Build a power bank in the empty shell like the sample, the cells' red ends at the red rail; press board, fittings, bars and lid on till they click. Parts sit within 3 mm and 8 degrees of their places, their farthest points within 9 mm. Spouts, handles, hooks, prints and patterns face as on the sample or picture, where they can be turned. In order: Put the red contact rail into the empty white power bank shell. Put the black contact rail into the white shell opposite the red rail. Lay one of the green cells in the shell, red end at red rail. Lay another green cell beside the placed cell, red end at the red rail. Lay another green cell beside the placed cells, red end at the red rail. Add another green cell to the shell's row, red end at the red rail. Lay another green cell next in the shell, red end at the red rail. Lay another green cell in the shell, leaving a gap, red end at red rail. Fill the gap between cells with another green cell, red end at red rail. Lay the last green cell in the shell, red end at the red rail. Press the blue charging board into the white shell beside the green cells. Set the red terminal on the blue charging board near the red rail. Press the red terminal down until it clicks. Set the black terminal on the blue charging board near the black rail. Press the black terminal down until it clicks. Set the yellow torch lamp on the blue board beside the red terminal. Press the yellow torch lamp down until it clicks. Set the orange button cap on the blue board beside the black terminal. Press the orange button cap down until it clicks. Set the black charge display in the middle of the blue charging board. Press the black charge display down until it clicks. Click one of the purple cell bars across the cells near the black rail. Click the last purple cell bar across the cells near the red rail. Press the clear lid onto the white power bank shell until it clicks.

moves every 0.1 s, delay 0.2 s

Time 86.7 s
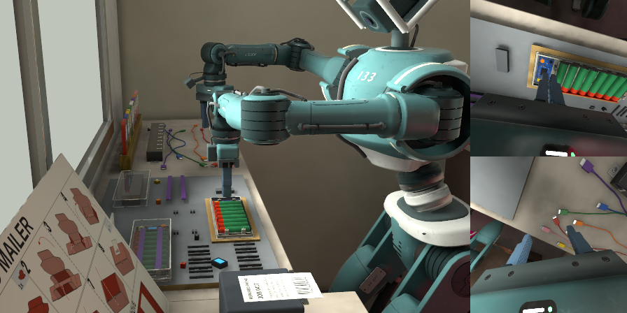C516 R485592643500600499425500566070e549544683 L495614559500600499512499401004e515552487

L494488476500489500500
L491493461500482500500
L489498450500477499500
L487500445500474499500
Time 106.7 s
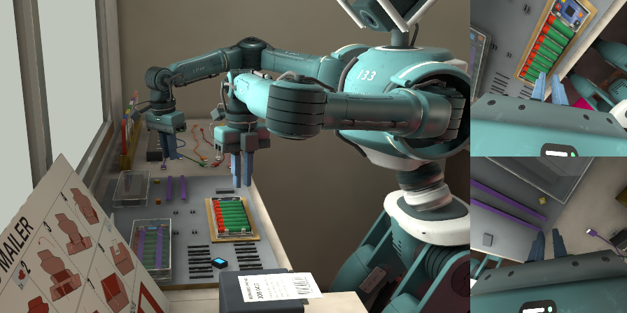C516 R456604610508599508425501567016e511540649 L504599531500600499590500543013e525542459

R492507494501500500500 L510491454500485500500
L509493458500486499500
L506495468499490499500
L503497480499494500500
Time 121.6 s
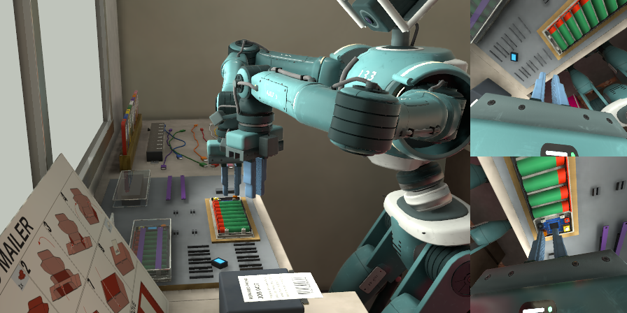C516 R497614564500600499401499488016e505541636 L510594501500600499570500571013e546542435

R500514500
R500518501
R501519501
hold
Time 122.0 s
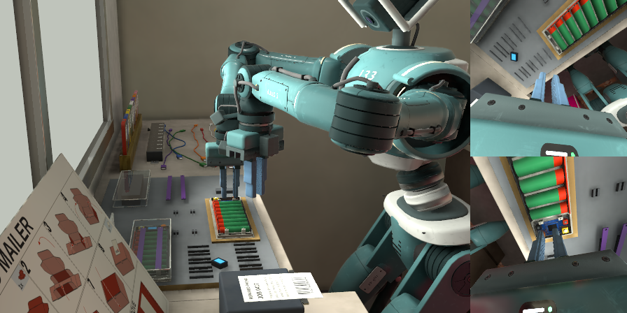C516 R497615564499600499401499488017e505542636 L511594501500600499570500571013e546542435

R500514501
R500505501e500498499
R500497500
R500491500
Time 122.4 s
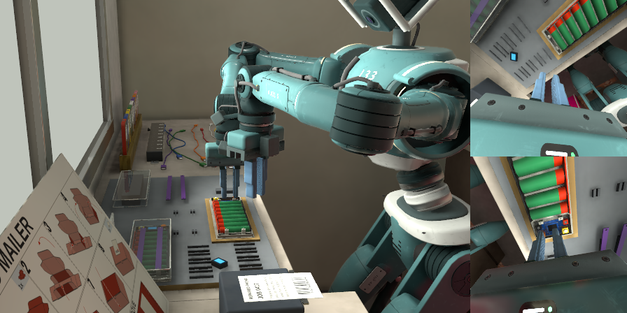C516 R497615564500600499401500488016e505542636 L511594501500600499570500571013e546542435

R500489500
R500493500
hold
hold
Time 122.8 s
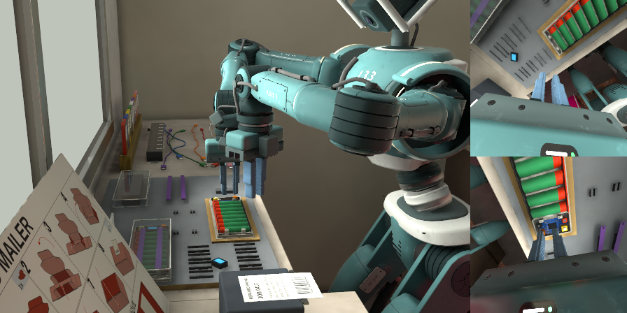C516 R497613564500600499401500488016e505540636 L510594501500600499570500571013e546542435

hold
R500483511 L494507493500500500515
R499468523 L487515484
R499469536 L479523475
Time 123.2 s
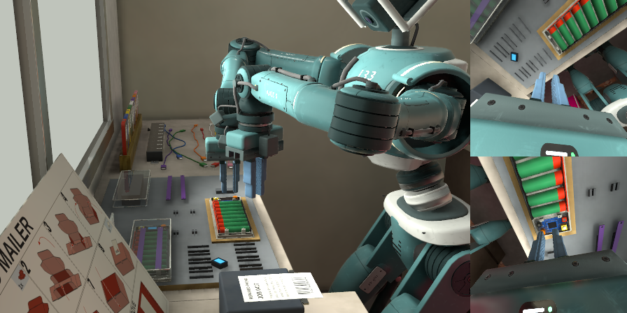C516 R497612564500600499401499488016e505540636 L510594501500600499570500571013e546542435

R500481546 L474530470
R499488551 L472534468
R500489551 L475535469
R500490551e534502539 L481529477
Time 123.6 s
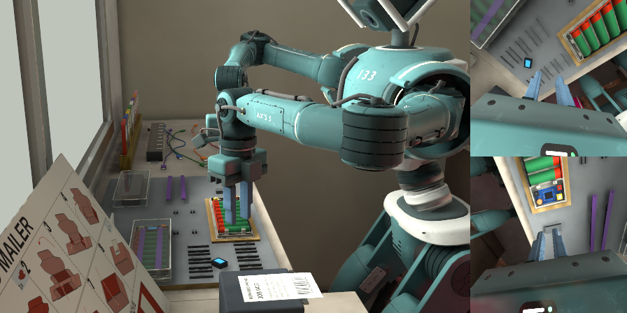C516 R497600580499600499401499488016e513536650 L501605490501600500570500571028e549547433

R500490551e536503536 L488521485
R500491551e536505531 L494510494
R500492551e537509529 L498503498
R499492549501501500500
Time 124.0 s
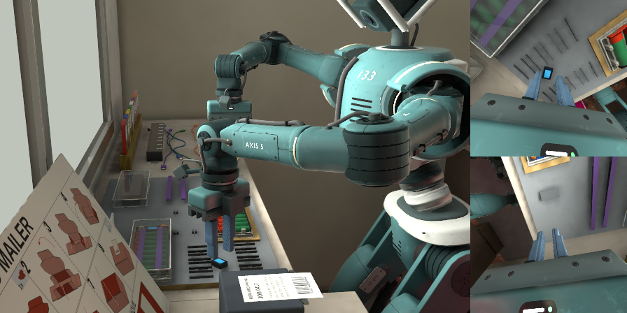C516 R496597599499600498401499488016e527537668 L495615482501600500570500571028e550552432

R499492545
R499495533
R500497521
R500498510
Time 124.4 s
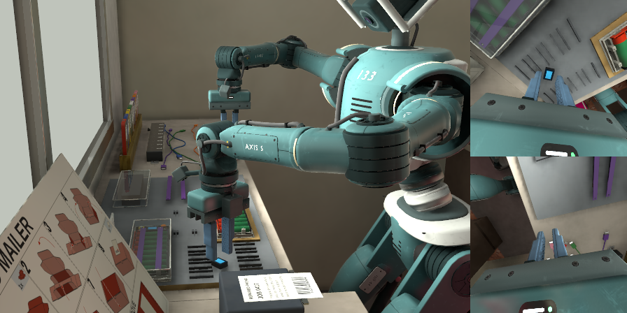C516 R496593622499600499401499489016e542541679 L494616481501600499570500571028e550552432

hold
hold
hold
L500505500
L499509500
